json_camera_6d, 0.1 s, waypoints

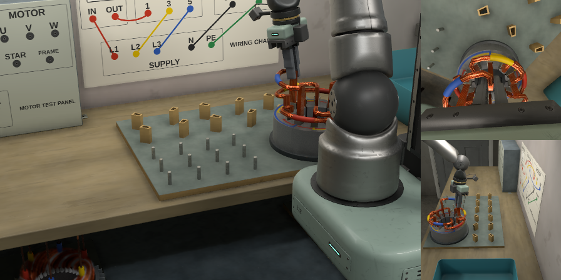R 196 -159 1660, 17 93 32, 58 -35 73, 10. Base. Camera 1532, -2 -91 -42
{"arm": {"position": [0.196, -0.159, 1.660], "rotation": [-0.797, -0.062, 0.600, 0.580, -0.353, 0.734], "gripper": 0.010}, "base": [0.000, 0.000, 0.000]}

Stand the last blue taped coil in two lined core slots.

{"arm": {"position": [0.197, -0.128, 1.675], "rotation": [-0.797, -0.055, 0.602, 0.580, -0.348, 0.736], "gripper": 0.000}, "base": [0.000, 0.000, 0.000]}
